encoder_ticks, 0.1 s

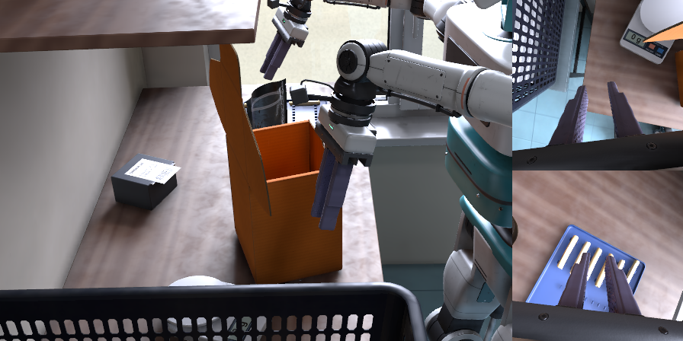R joints 132 105 -124 82 -94 69 -30, 402 -682 170, 47 -5 -88, 12 -99 12, 23. L joints 135 41 -116 110 -74 83 65, 466 212 332, 27 11 -96, 8 -99 -9, 30. Torso joints 400. Base. Camera 693 1160 1045, -11 -84 -54, -98 17 -6
3550,3246,641,2979,983,2828,1702,23,3589,2519,723,3297,1205,2993,2784,30,400,0,0,2048

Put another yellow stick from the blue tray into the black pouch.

3574,3329,622,2923,1017,2764,1609,23,3589,2519,723,3296,1206,2994,2783,30,399,0,0,2048
